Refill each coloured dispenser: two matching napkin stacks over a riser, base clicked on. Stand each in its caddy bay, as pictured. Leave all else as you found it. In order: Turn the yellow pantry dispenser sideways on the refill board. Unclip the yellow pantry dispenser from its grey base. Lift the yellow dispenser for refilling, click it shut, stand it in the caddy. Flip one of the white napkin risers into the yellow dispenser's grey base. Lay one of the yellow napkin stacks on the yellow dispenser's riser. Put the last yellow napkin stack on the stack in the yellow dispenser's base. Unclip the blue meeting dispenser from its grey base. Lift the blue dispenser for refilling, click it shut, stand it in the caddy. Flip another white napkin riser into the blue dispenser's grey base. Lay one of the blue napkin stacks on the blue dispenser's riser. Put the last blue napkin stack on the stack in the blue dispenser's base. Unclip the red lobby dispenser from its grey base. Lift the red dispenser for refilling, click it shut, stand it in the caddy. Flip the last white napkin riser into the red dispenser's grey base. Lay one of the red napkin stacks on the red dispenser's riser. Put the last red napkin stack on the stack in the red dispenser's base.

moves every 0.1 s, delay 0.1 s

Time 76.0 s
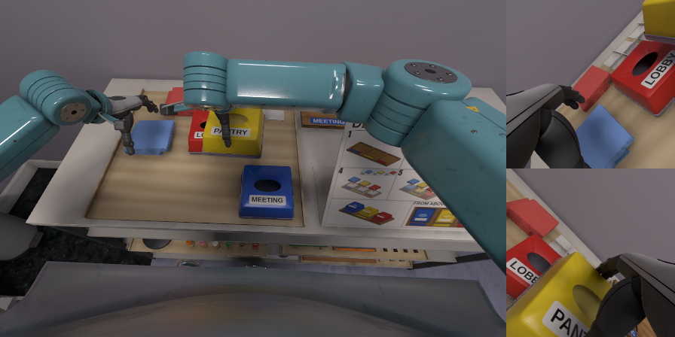C559 R488596347509600502512497599096t514477617i521615619m504615620e554549306 L426609346500600499493499400096t515528613i521379614m504378615e379574267

R537488538501503500500e524492501 L502500501
R539488535501503500500e524492500
R543489531500504500500e525493499
R547490527500504500500t499511504i500490504m501495501
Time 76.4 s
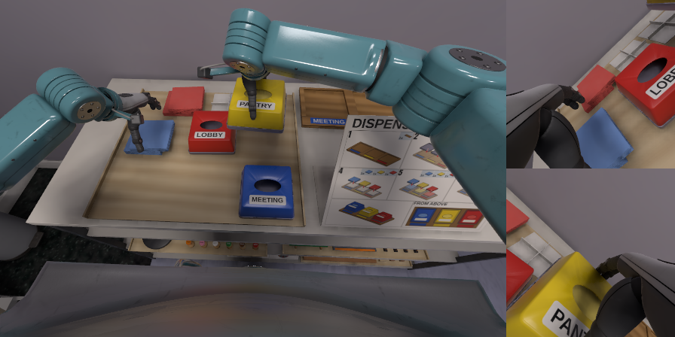C559 R505591363509600502516497599096t514477617i521615619m504615620e565545306 L427609347500600500496500400096t515528613i521379614m504378615e380575267

R549491522501504500500
R550492518501505500500
R552494513501505500500
R554495508501505500500
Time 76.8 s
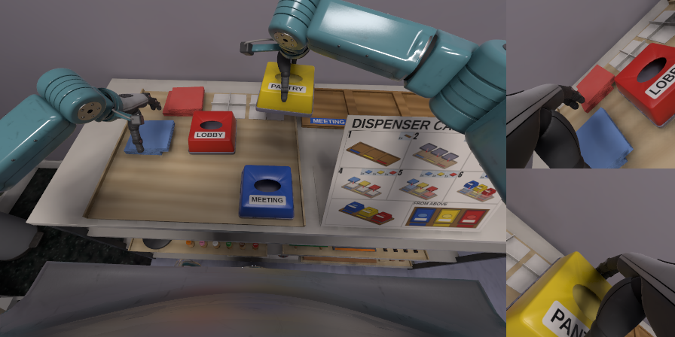C559 R526588372509600502522496597096t514477617i521615619m505615620e578545303 L427609347500600500496500400096t515528613i521379614m504378615e380575267

R554495503500505500500
R554496500500505500500
R554497498500505500500
R555498497500506500500e534497482
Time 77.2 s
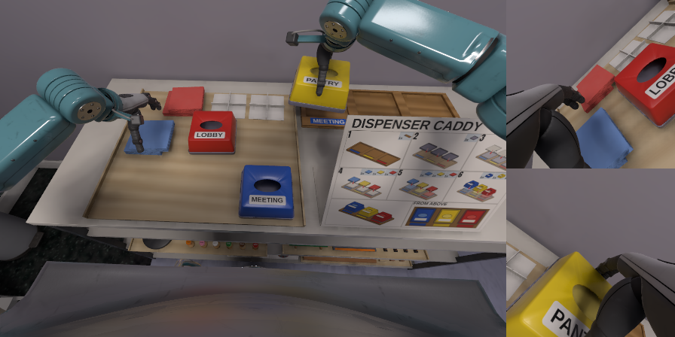C559 R549587373509600502529496596096t514477617i521615619m505615620e593545297 L427609347500600500496500400096t515528613i521379614m504378615e380575267

R555497496500506500500e532496481
R554497496500505500500e530498479
R554497496500505500500e527497479
R554497497500505500500e524497480
